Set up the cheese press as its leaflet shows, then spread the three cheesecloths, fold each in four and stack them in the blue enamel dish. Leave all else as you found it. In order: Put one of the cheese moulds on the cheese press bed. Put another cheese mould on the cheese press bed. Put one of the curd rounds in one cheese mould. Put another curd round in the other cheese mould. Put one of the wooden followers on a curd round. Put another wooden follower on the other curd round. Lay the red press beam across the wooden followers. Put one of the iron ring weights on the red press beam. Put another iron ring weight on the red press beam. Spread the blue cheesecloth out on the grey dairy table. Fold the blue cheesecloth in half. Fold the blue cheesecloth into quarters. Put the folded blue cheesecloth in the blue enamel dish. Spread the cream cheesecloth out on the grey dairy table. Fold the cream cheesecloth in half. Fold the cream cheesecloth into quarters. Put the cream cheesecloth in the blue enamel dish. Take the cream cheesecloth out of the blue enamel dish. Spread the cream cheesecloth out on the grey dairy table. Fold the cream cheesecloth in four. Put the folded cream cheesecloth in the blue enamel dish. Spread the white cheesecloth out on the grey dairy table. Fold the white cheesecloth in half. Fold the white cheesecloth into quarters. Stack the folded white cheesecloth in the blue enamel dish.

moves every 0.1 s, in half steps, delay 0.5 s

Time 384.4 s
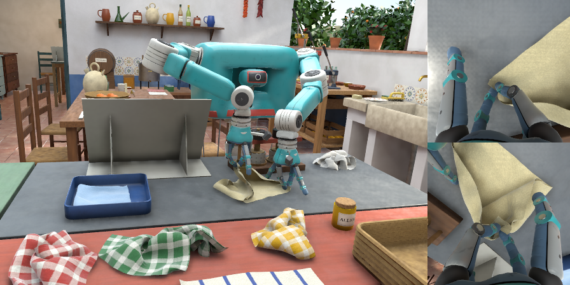C515 R524591526500600500407500463000t500495621i575500622m500508622r425500622e459512543 L561608524502600492421497439000t500500623i581500620m500492625r419500620e595532588

L521468505500488500500
L517474506500490500500
L513480505500494500500
L507488504500496500500
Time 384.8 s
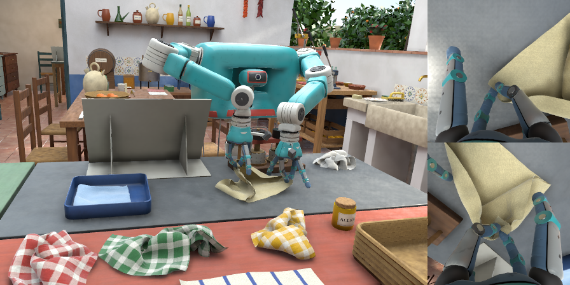C515 R524591526500600500407500463000t500495621i575500622m500508622r425500622e459511543 L563600525502600493424497436000t500500623i582500619m500492625r423500621e602526587

hold
hold
hold
hold
